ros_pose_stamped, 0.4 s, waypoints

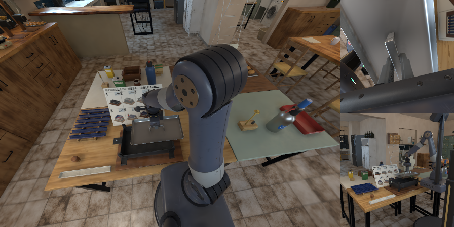R 382 176 215, 0 0 -100, 100 0 0, 16. Base. Head -8 52. Camera 15 144 793, 61 -9 -79, -14 -99 0
pose: {position: {x: 0.3820, y: 0.1755, z: 0.2147}, orientation: {x: 0.708, y: 0.706, z: 0.001, w: 0.001}}
gripper: {position: 0.0158}
base: {forward: 0.0000, left: 0.0000, turn_left: 0.000}
head: {pan: -0.139, tilt: 0.908}

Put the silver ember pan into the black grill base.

pose: {position: {x: 0.3677, y: 0.2426, z: 0.1913}, orientation: {x: 0.707, y: 0.708, z: 0.002, w: 0.000}}
gripper: {position: 0.0003}
head: {pan: -0.139, tilt: 0.910}
